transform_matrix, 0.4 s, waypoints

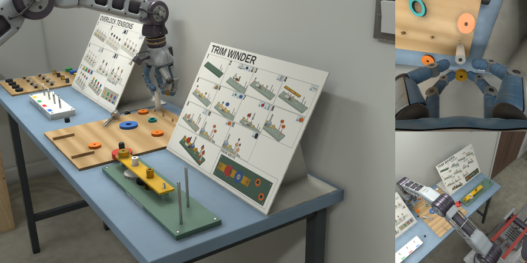R 414 -740 885, 2 -9 -100, 99 17 0, 36, tips 18 -26 131, 18 26 130, -18 19 149, -18 -19 149. Base. Camera -1006 -37 1335, 81 -47 -35, -51 -86 -4
matrix: -0.171 0.985 0.020 0.414 0.981 0.172 -0.087 -0.740 -0.089 0.005 -0.996 0.885; gripper: 0.036; thumb: 0.018 -0.026 0.131; index: 0.018 0.026 0.130; middle: -0.018 0.019 0.149; ring: -0.018 -0.019 0.149
base: 0.000 0.000 0.000

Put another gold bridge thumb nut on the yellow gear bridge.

matrix: 0.133 0.991 -0.008 0.362 0.987 -0.133 -0.089 -0.711 -0.089 0.004 -0.996 0.914; gripper: 0.035; middle: -0.018 0.010 0.146; ring: -0.018 -0.010 0.146
